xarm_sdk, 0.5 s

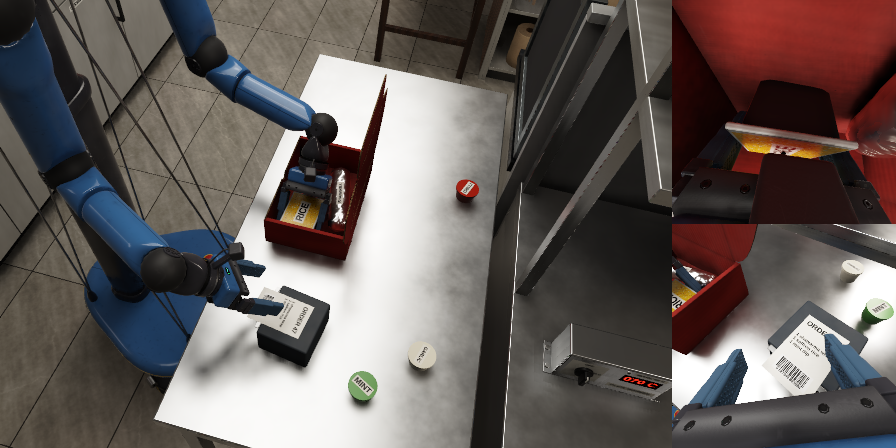R 477 -269 117, 65 40 -64, 63 -76 17, 94. L 473 -29 30, -2 -64 -77, 100 -4 0, 86. Base. Camera 696 -756 1067, -11 58 -81, 96 26 6
right.set_servo_cartesian([477.5, -269.1, 116.6, 165.5, -48.4, 50.5])
right.set_gripper_position(850)
left.set_servo_cartesian([473.2, -29.4, 29.7, 179.7, 40.0, 87.4])
left.set_gripper_position(781)
base.move(0.0, 0.0, 0.0)

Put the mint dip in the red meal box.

right.set_servo_cartesian([480.9, -271.0, 117.4, 165.8, -48.2, 49.8])
left.set_servo_cartesian([472.9, -29.5, 34.8, 179.7, 39.8, 87.5])
left.set_gripper_position(850)
base.move(0.1, 0.0, 0.0)
